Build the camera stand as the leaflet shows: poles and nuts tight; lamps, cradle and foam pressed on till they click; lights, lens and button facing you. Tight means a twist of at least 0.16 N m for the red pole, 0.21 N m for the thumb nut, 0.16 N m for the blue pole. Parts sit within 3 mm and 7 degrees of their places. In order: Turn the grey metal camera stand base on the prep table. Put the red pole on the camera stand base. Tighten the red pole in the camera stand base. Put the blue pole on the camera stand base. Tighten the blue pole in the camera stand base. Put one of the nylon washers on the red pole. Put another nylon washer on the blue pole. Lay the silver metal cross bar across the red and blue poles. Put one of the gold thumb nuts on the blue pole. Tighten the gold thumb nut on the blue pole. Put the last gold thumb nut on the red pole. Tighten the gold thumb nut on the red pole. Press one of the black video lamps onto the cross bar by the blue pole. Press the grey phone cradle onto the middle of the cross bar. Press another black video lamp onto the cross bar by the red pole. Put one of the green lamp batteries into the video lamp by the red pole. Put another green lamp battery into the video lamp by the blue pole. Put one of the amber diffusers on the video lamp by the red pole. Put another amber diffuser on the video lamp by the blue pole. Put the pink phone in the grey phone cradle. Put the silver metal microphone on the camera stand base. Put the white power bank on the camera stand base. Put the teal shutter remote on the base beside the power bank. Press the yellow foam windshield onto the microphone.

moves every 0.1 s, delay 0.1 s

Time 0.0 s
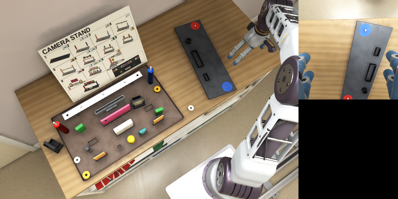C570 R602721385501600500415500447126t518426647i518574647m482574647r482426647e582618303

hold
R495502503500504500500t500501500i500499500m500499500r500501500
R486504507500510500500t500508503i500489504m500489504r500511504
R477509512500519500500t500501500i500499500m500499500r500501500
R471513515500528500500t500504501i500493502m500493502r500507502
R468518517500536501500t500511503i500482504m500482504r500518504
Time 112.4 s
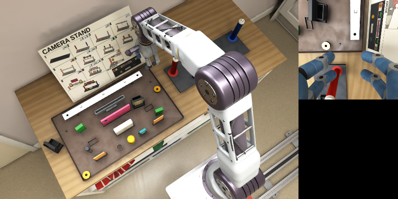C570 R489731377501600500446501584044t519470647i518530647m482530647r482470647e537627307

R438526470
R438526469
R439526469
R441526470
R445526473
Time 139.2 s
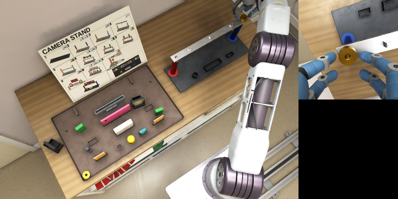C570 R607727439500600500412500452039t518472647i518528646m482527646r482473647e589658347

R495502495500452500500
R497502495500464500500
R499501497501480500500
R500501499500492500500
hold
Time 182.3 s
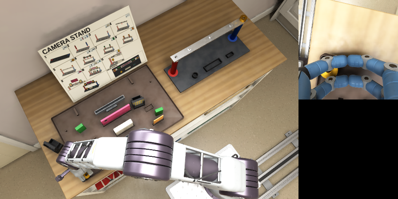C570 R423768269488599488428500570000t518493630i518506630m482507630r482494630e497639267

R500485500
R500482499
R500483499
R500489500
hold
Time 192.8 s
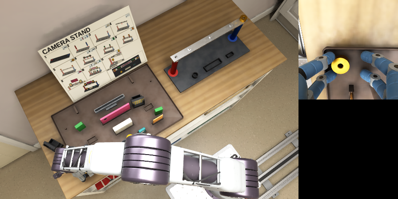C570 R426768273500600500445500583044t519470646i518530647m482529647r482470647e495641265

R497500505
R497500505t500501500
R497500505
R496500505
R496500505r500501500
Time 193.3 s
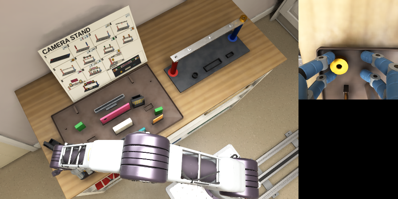C570 R425768275500600500445500583043t519470646i518530647m482529647r482470647e494642266

R498500504
R499500502
Rt499501501
hold
hold
R503499497500498501500
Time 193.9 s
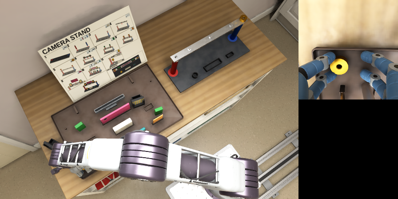C570 R424768276500600500445500583043t518471647i518530647m482529647r482470647e494642267

R507498494500496501500
R510499495501491500500t500500499
R510500500501487499500
R510501504500485500500
R508502506500486500500
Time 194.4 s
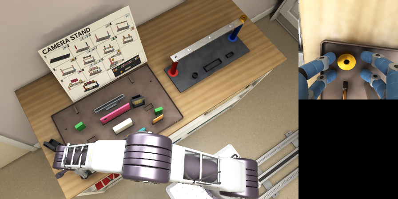C570 R428768275500600501431499573043t518471646i518530647m482529647r482471647e497640266

R505502504500491500500
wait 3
Rt501501500i500498500m500498500r500502500
Rt501505500i500494500m500495500r500506500
Rt500508500i500491500m500491500r500509500
Rt500510500i500489500m500489500r500511500
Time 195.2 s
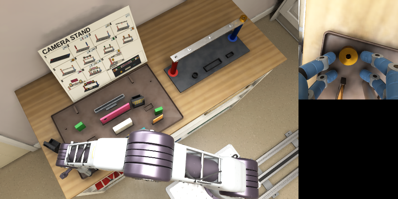C570 R430768276500600501426499567037t519474646i518527647m482527647r482474647e497639267

Rt500502500i500496499m500496499r500504499
Rt500505498i500491497m500493497r500508497
Rt500509496i500484494m500488495r500512495
Rt500512495i500482493m500486494r500514494
R500499500t500513496i500481494m500488496r500512496
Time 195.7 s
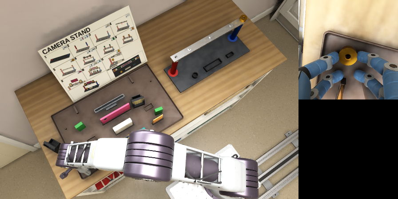C570 R430768276500600501426499567027t518479646i518521646m482513643r482488643e497639267

R501491500t500513496
R501481501i500481494
R504467505
R508457511500498500500
R517452521500491500500
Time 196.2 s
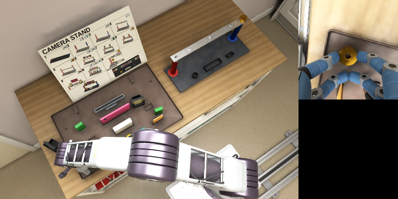C570 R431759278500600501426499567026t518479646i518521647m482507642r482494642e504633267

R526454532500483500500
R535462543500473499500
R539471550500466499500
R542479553500462499500
R543482554501461500500
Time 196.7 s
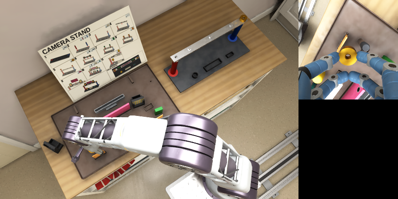C570 R447739297500600500405500531026t518479646i518521647m482507642r482494642e522621275

R543484554501461500500
R543484554501460499500
R543485554501460499500
R543485554501460499500
R543486555501460499500
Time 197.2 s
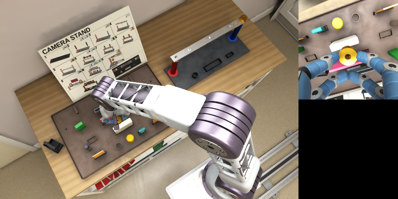C570 R469731325499600500407499462026t518479646i518521647m482507642r482494642e537616282

R543487555501460499500
R544488555501460500500
R544488555501459500500
R543488556501459499500
R543489556501460499500
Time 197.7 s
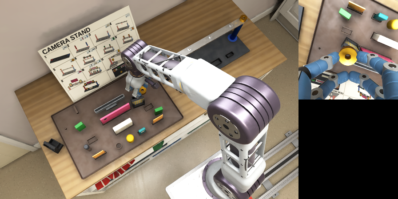C570 R492724353499600500455499411026t518479646i518521647m482507642r482494642e546616290

R543490556501462499500
R543492554501465499500
R538496549501475499500
R532499541501486500500
R521506527501494500500
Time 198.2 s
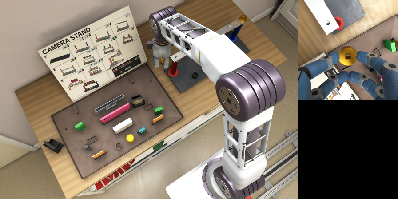C570 R513720379500600500510500400026t518479646i518521647m482507642r482494642e551620303

R512511514
R504509505
hold
hold
R505501501500500499500
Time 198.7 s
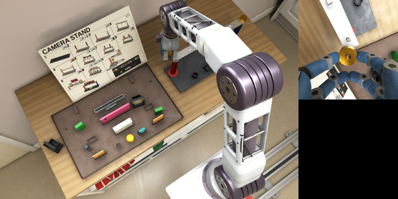C570 R518723385500600500513500401026t518479646i518521647m482507642r482494642e552621306

R511501501
R515502501500500499500
R513501500500500499500
R509501501
hold
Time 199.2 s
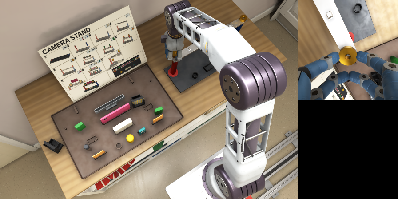C570 R523724385501600500513500401026t518479646i518521647m482507642r482494642e554621306

hold
hold
R499501500
R499503500
R500504500
R500505500
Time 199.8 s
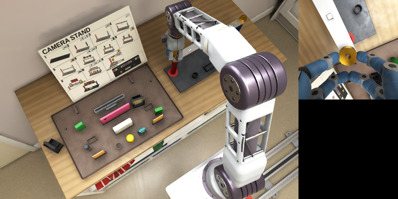C570 R523725385501600500513500401026t518479646i518521647m482507642r482494642e553621306

R500505499
R500505499
R500505500
R500505500
R500505500
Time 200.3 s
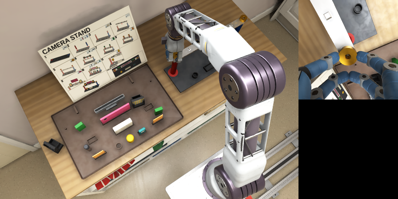C570 R523728385501600500513500401026t518479646i518521647m482507642r482494642e553621307

R500505500
R500500500
hold
hold
hold
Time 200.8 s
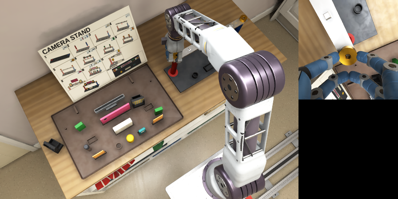C570 R524728385501600500513500401026t519479646i518521647m482507642r482494642e553621307

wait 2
R500500502500511501500
R500500504500524502500
R501500506500539501500
R502500507500550501500
R503500508500557500500
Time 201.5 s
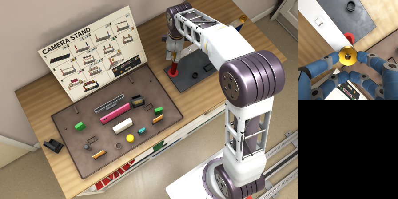C570 R524728387500600500473500404026t518479646i518521647m482507642r482494642e553622308

R505500507500558500500
R506501506500558500500
R507500504500559501500
R508500502499559501500
R508500501499558501500
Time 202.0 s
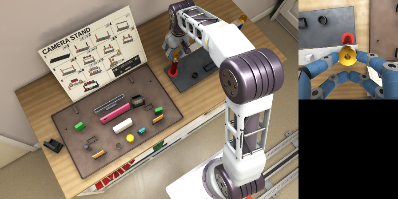C570 R527728390500600501404500473026t518478647i518520647m482507642r482494642e554623310

R508501499499558500500
R508500497500559500500
R507500495500559500500
R506500493500558501500
R504501492500558501500
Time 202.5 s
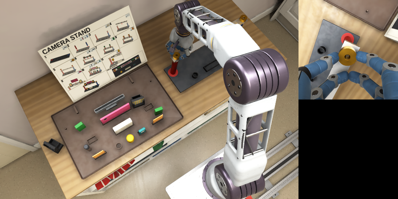C570 R531728389500600501428500569026t518478647i518520647m482507642r482494642e556621308

R503500491499559501500
R501500491499559501500
R499500491500558500500
R496500491500558500500
R495500491500558501500
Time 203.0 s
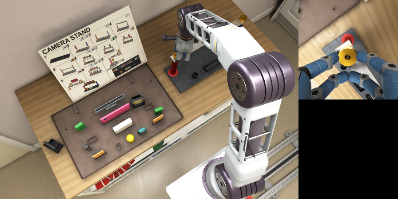C570 R533728385500600501522499598026t518479646i518520647m482507642r482494642e557620305

R493500492500558501500
R492500494499558501500
R491500496499558501500
R490500497500558500500
R490500499500558500500
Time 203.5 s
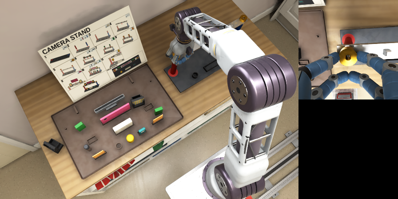C570 R530728381500600500595500531026t518479646i518521647m482507642r482494642e556619303

R489500501500558501500
R490500503499558501500
R491500504499557501500
R493501505500548500500
R495500504500536500500
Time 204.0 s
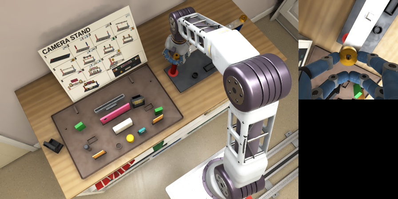C570 R525728382500600500577500436026t518479646i518521647m482507642r482494642e554620305

R497500503500520500500
R499500501500508501500
hold
hold
R499501500500501500500t500510497i500485495m500497499r500503499
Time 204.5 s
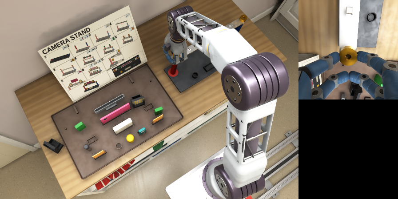C570 R524728383500600500558500418026t518479646i518521647m482507642r482494642e554620305

R499501501500502500500t500503499i500495499m500499500r500501500
R499501500500501500500t500499500i500501500m500501500r500499500
R500500500500497500500
R501499498500487500500t500499500m500501500r500499500
R503498497500476500500t500499500i500500499m500501500r500499500
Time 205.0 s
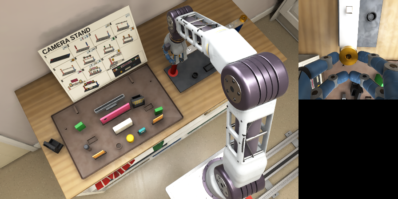C570 R524728383500600500559500420029t518478646i518524647m482508642r482493642e554620305

R505498496501461500500t500497500i500502500m500503500r500497500
R507499497501449500500t500493500i500506500m500511502r500489502
R508500497501443500500t500494500i500506500m500515503r500484503
R509500498500442499500t500497500i500503500m500514504r500485504
R509500500500442499500m500510503r500489503
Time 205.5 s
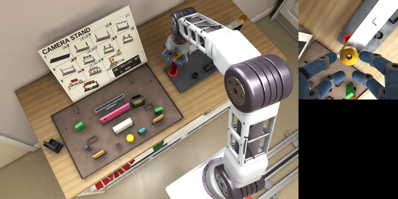C570 R527728381499600501599501486041t518471647i518529647m482519644r482481644e556619303

R508500502500442500500t500501500i500499500m500506502
R508500504500442500500
R507499505501442500500r500498500
R506500507501442500500m500501500
R505500508501442500500
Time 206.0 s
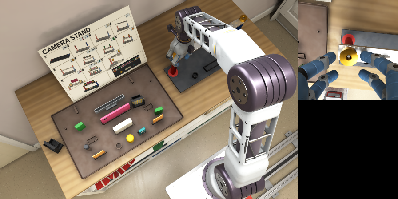C570 R531727383500600501563500578040t518472647i518528647m482527647r482473647e557619304

R503501509500441499500
R501500508501441499500
R498500509501442500500
R497499508501442500500
R495501508500442499500
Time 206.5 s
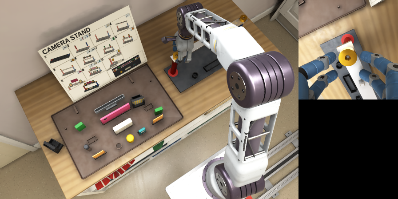C570 R532727387499600501466499594040t518472647i518528647m482527647r482472646e557621307

R494500506500442499500
R493501505500442499500
R492499504501442500500
R492500502501442500500
R492500500500442500500
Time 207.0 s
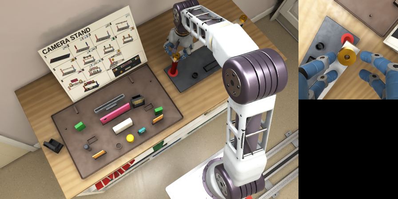C570 R529727390500600501402500519040t518472647i518528647m482527647r482472646e555622309

R492500498500441500500
R491500497501441500500
R492500495501442500500
R494500494501442499500
R496500493501442499500
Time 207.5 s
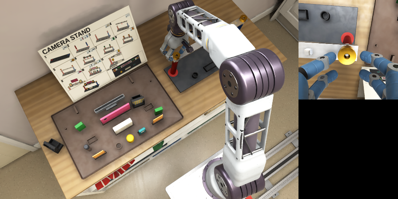C570 R524728389500600500434500425040t518472647i518528647m482527647r482472646e553622309

R497500492500444500500
R498502493500452500500
R499502494500463500500
R500502496500479500500
hold
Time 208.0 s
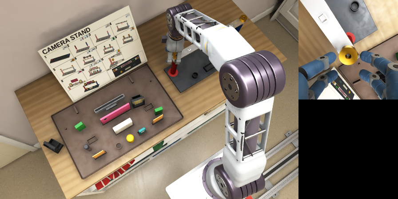C570 R523728385500600500511500401040t518472647i518528647m482527647r482472646e553621307

hold
hold
R500500501500502500500t500504500i500496500m500497500r500503500
R500500501500503500500t500507500i500492500m500493500r500507500
R500500501500504500500t500510500i500489500m500490500r500510500
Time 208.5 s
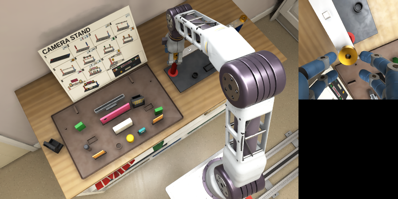C570 R523728385499600500511500401034t518476647i518525647m482525647r482475646e553621307

R500500500500504500500t500505500i500494500m500495500r500505500
R500500501500505500500t500499500i500499499m500495500r500505500
R500500501500508500500t500504499i500493498m500496499r500503499
R500501502500516500500t500510496i500486495m500490496r500510496
R501500504500526500500t500515495i500480493m500485494r500515494
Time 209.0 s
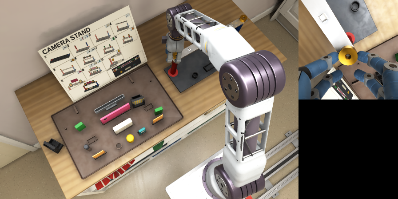C570 R523728386500600500497500400027t518478647i518521647m482515646r482484645e553622307

R502500506500541500500t500515494i500480492m500486494r500514494
R503500508499553500500t500515495i500480493r500509497
R505500508499560500500
R507500507499562500500r500504499
R508500504500562500500
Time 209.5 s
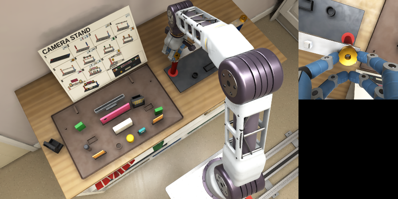C570 R525728389500600500419500441025t518479647i518521647m482506642r482494642e554623310

R508500503500562501500
R509500500500562501500
R509500498499562501500
R508500496499561500500
R507500495499561500500
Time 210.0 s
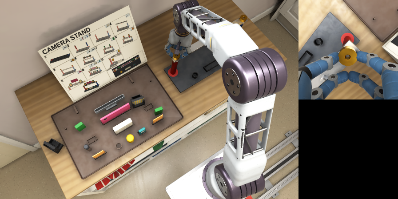C570 R530728390500600500410500544025t518479647i518520647m482506642r482493642e556622310

R506500493500562501500
R504500492500562501500
R502500491499562501500
R500500491499562501500
R498500490500562500500
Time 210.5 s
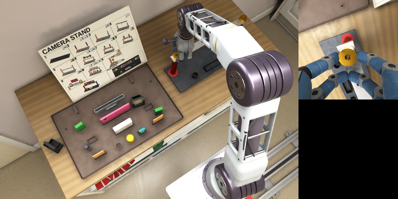C570 R533729386500600500498500600025t518479647i518520647m482506642r482493642e557620307

R496500491500562500500
R493500492500562501500
R492500493500562501500
R491500495500561501500
R490500497500561501500
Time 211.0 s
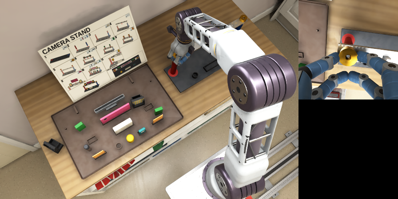C570 R530729382500600501588500548025t518480647i518521647m482506642r482493642e557619304

R489500499499562501500i499480492
R489500501499562500500i499480492
R490500503500562500500i499479492
R491500504500560500500i499479492
R493500505500551501500i498479492
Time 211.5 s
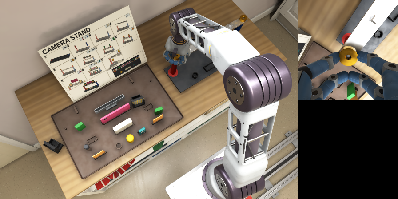C570 R526729382500600501583500444025t518480647i518521647m482506642r482493642e555620304

R495500505500538501500i498479492
R497500503500521500500i498479492
R499500501500508500500i498479492
Ri498479492
Ri498479492
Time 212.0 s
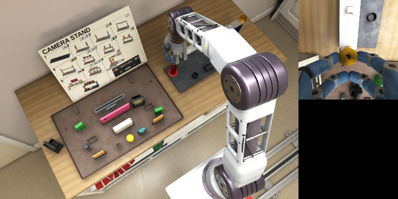C570 R524729383500600501558501418025t518480647i518521647m482506642r482493642e554620305

R500500500500500500500t501511496i499484495m500497499r500503499
R500500501500501500500t500504499i500494499m500499500r500501500
R499500501500502500500t500499500i500501500m500501500r500499500
R500500500500501500500
R500500499500497500500t500499500m500501500r500499500
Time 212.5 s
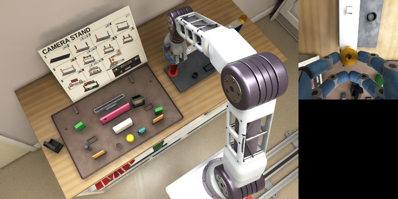C570 R524729383500600500557500418029t518478647i518523647m482507642r482492642e554620305

R501499499500487500500t500499500i500500499m500501500r500499500
R502498498500476500500t500497500i500503500m500503500r500497500
R505498496501462500500t500494500i500506500m500511502r500489502
R507498496501450500500i500507499m500516503r500484503
R508499497500443500500i500504499m500515503r500485503
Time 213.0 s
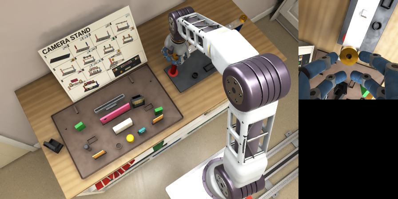C570 R526728382500600501590501456039t518473647i518528647m482516644r482484644e555619304

R509501498500442499500i500500499m500510503
R509501500501442499500i500498500m500506501r500494501
R509500502501442500500m500503501r500497501
R508500504500441500500r500498501
R507499505500441499500
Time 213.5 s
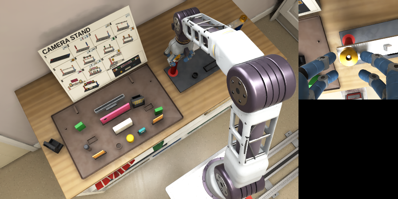C570 R530728382499600501584500555040t518472647i518528646m482527646r482473646e557619304

R506500507501442499500m500501500
R505500507501442500500
R503501508500442500500
R501500508500442499500
R499500509500442499500
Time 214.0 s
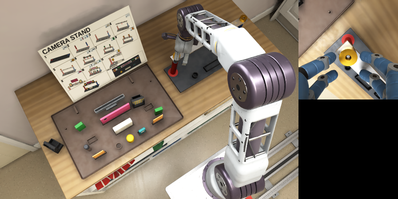C570 R532728386500600500496500600040t518472647i518528646m482528646r482472647e557620306

R497499509501441500500
R495500508501441500500
R494500506501442500500
R493501505500442499500
R492500504500442499500
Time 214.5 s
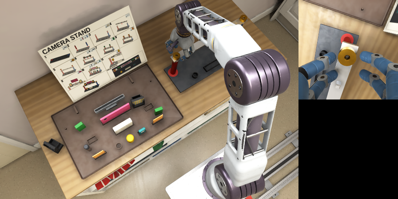C570 R530728389500600500412500547040t518472647i518528646m482528646r482472647e556622309

R491500502501442500500
R491500500501442500500
R492500498500442500500
R492500497500442499500
R493500495501442499500
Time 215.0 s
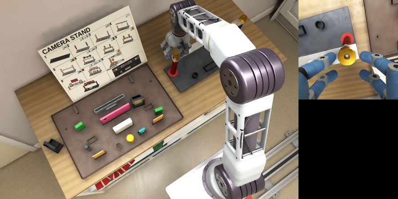C570 R526728389500600500414500449040t518472647i518528646m482528646r482472647e554623310

R493500494501442500500
R496500493500442500500
R497501492500443500500
R498501493501452500500
R499502494501464500500
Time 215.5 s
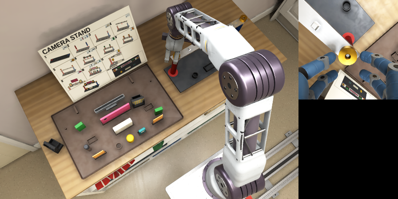C570 R523728386500600501495501400040t518472647i518528646m482528646r482472647e553622307

R500502497500479500500
hold
hold
hold
R501500500500502500500t501505499i500497500m500497500r500503500
R501500499500503500500t501508499i500494500m500493500r500507500
